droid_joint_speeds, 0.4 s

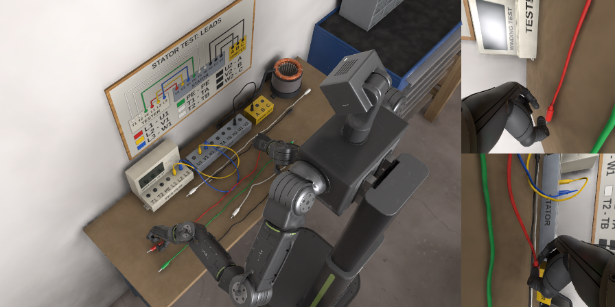R joints -7 8 -41 103 -48 -67 10, 409 -97 878, 29 -62 -72, 90 43 -1, 2, tips 17 29 91, 16 48 92, 5 38 53, -8 35 48, -18 35 43. L joints -22 42 -3 100 -16 -44 17, 398 484 874, 9 68 -73, -99 14 1, 8, tips 15 -25 90, 15 -54 92, 5 -37 62, -8 -34 55, -18 -33 50. Torso joints 878. Base. Camera -180 704 2383, 37 -38 -85, -72 -70 1

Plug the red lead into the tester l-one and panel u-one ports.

[0.00, 0.00, 0.00, 0.00, 0.00, 0.00, 0.00, 1.00, 0.000, 0.000, 0.000, 0.000, 0.000, 0.000, 0.000, 0.000, 0.000, 0.000, 0.000, 0.000, 0.000, 0.000, 0.000, 0.05, -0.11, -0.04, -0.16, -0.13, 0.11, 0.04, 0.90, 0.000, 0.000, 0.000, 0.000, 0.000, 0.000, 0.000, 0.000, 0.000, 0.000, 0.000, 0.000, 0.000, 0.000, 0.000, 0.000, 0.000, 0.000, 0.000]
